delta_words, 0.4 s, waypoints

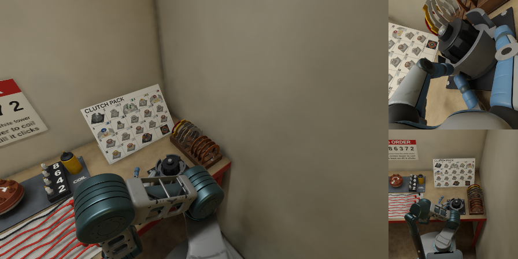R -165 649 453, 22 28 93, -18 95 -25, 8, tips 0 -12 156, 98 0 156, 0 15 157, -97 0 156. Base. Camera 1567, 0 64 77, 100 0 0

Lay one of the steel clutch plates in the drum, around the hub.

R left 15 near 10 tipnear 14 tipleft 3 close 2t500499500i505500498m500498499r495500498 B500500500
